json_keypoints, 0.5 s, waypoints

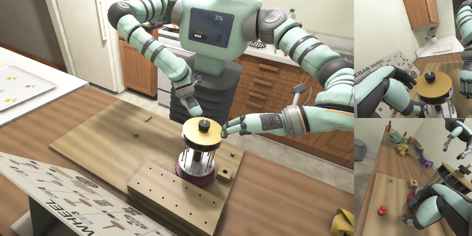R 408 128 96, -12 14 -98, 63 78 3, 18, tips 13 25 104, 17 54 105, 4 56 105. L 534 265 232, -24 -48 -85, -67 71 -21, 40, tips 12 -13 104, 18 -66 105, 3 -66 105. Base. Camera 914 287 541, -71 -34 -62, -48 87 7
{"right": {"points": [422.2, 111.2, 213.9, 396.4, 112.9, 95.2, 419.9, 142.2, 96.5], "thumb": [12.9, 24.7, 103.7], "index": [17.3, 54.0, 104.7], "middle": [3.5, 55.8, 104.6]}, "left": {"points": [562.1, 322.3, 333.9, 513.6, 286.3, 225.9, 553.8, 243.8, 238.6], "thumb": [12.5, -13.1, 104.2], "index": [17.7, -65.5, 105.3], "middle": [3.3, -65.6, 105.4]}, "base": [0.0, 0.0, 0.000]}

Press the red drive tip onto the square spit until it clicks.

{"right": {"points": [372.1, 158.2, 185.5, 361.6, 141.1, 65.6, 381.4, 175.5, 65.5], "thumb": [12.8, 23.3, 104.4], "index": [17.3, 55.3, 105.1], "middle": [3.5, 55.2, 104.5]}, "left": {"points": [561.6, 380.7, 283.5, 510.0, 312.9, 193.8, 561.9, 285.3, 204.9], "thumb": [12.6, -12.8, 104.2], "index": [17.7, -65.7, 105.3], "middle": [3.3, -65.4, 105.4]}, "base": [0.0, -0.1, 0.000]}
